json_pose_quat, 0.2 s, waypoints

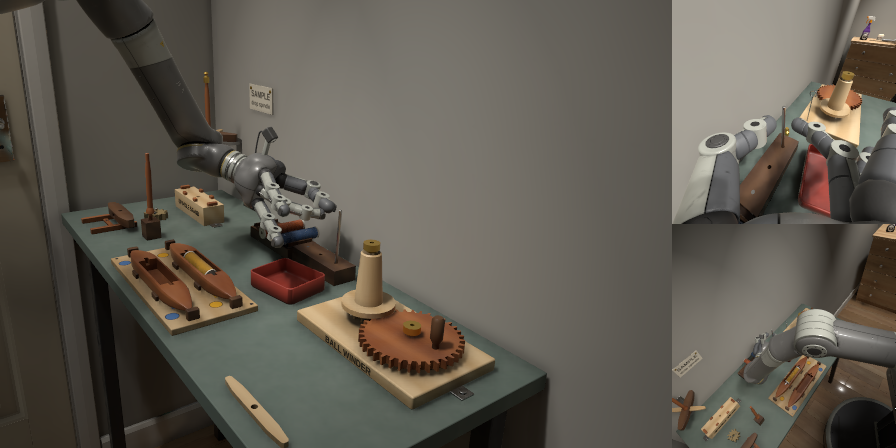R 676 -275 132, 4 -96 -27, -100 -4 -1, 20, tips 0 -23 176, 30 124 157, 0 20 178, -30 122 160. Camera -192 -753 454, 84 43 -34, 46 -89 3
{"arm": {"position": [0.676, -0.275, 0.132], "rotation": [0.414, 0.573, -0.556, 0.438], "gripper": 0.020, "thumb": [0.000, -0.023, 0.176], "index": [0.030, 0.124, 0.157], "middle": [0.000, 0.020, 0.178], "ring": [-0.030, 0.122, 0.160]}}

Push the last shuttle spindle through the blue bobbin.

{"arm": {"position": [0.679, -0.280, 0.132], "rotation": [0.415, 0.580, -0.544, 0.443], "index": [0.030, 0.125, 0.156], "ring": [-0.030, 0.126, 0.155]}}
